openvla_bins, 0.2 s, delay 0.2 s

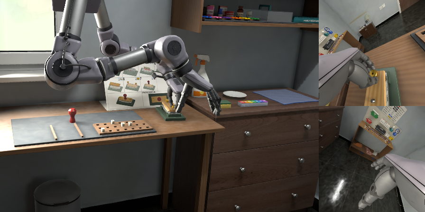R 120 12 1162, -6 96 29, 99 1 16, 96, tips 15 -12 123, 26 105 124, 5 106 125, -16 106 122, -40 102 103. L 77 -3 1883, -5 95 30, -68 -26 69, 18, tips 16 -31 124, 22 -64 125, 5 -63 125, -12 -43 56, -28 -40 51. Base. Camera 1413, 6 -96 -29

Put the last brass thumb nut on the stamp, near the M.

128 128 128 128 128 128 255 128 128 128 128 128 128 128 128 128 128 128 128 128 128 128 128 128 129 125 184 145 8 128 128 128 128 128 128 128 128 128 128 128 128 128 128 128 128 128 128
